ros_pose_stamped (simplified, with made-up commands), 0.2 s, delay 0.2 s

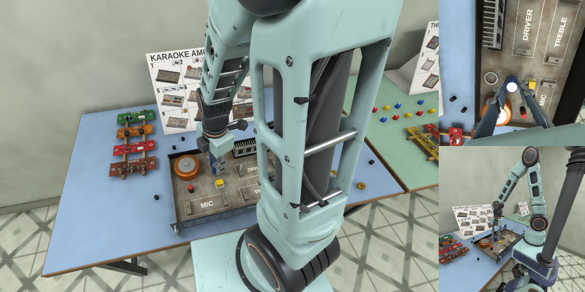R 332 60 61, 0 0 -100, -91 -42 0, 29. Base. Camera -9 120 644, 58 -12 -81, -21 -98 0
pose: {position: {x: 0.3324, y: 0.0601, z: 0.0610}, orientation: {x: 0.843, y: -0.537, z: 0.001, w: 0.000}}
gripper: {position: 0.0290}
base: {forward: 0.0000, left: 0.0000, turn_left: 0.000}

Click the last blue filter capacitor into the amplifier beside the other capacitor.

pose: {position: {x: 0.3328, y: 0.0599, z: 0.0631}, orientation: {x: 0.843, y: -0.538, z: 0.002, w: 0.002}}
gripper: {position: 0.0434}
base: {forward: 0.0000, left: -0.0003, turn_left: 0.000}
